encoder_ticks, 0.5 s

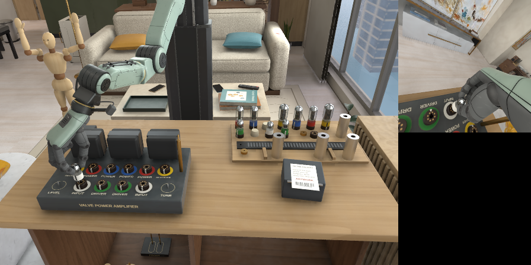R joints 16 45 61 -18 -73 30, 812 -249 143, 1 0 -100, 70 -71 1, 15, tips 20 39 148, 31 73 150, 8 73 149, -13 51 67. Torso joints 660. Base. Camera 1511 185 703, -84 -7 -53, -6 100 -4
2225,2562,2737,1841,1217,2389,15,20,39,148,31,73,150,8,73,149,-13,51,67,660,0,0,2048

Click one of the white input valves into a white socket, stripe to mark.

2220,2554,2728,1826,1233,2402,0,25,77,131,27,52,142,7,56,141,-13,51,67,660,0,0,2048
